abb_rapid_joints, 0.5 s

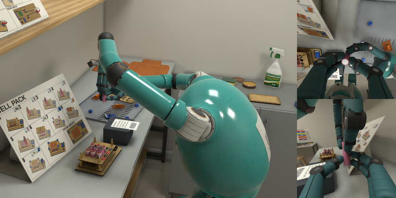R joints 53 69 -25 118 141 -23 24, 507 -71 146, 30 95 1, 95 -30 1, 13, tips 0 -15 145, 12 16 146, -12 16 147. L joints 141 27 -81 63 -68 102 -27, 510 -64 184, 0 8 -100, -8 -99 -8, 9, tips 0 14 145, 12 -11 147, -12 -12 147. Torso joints 382. Base. Camera 28 1426 858, 17 -90 -41, -98 -21 6
T_ROB_R: MoveAbsJ [53.3,69.1,-25.3,118.4,141.1,-23.2,23.8], vmax, fine, tool0;
T_ROB_R: g_MoveTo 13.2;
T_ROB_R: Set_thumb [0.0,-14.6,145.2];
T_ROB_R: Set_index [11.5,15.8,146.3];
T_ROB_R: Set_middle [-11.5,15.6,146.7];
T_ROB_L: MoveAbsJ [140.9,26.6,-81.3,63.1,-68.0,101.8,-26.8], vmax, fine, tool0;
T_ROB_L: g_MoveTo 8.7;
T_ROB_L: Set_thumb [0.0,14.2,145.1];
T_ROB_L: Set_index [11.5,-11.3,147.2];
T_ROB_L: Set_middle [-11.5,-11.9,146.7];
Set_torso [381.9];
Set_base [0.0,0.0,0.0];

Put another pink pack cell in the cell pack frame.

T_ROB_R: MoveAbsJ [53.4,69.1,-25.3,118.4,141.0,-23.1,23.9], vmax, fine, tool0;
T_ROB_R: g_MoveTo 20.9;
T_ROB_R: Set_thumb [0.0,-18.4,145.5];
T_ROB_R: Set_index [11.5,19.6,146.4];
T_ROB_R: Set_middle [-11.5,19.6,146.8];
T_ROB_L: g_MoveTo 0.0;
T_ROB_L: Set_thumb [0.0,7.2,142.3];
T_ROB_L: Set_index [11.5,-3.7,144.2];
T_ROB_L: Set_middle [-11.5,-5.8,144.7];
Set_base [0.1,0.2,0.0];
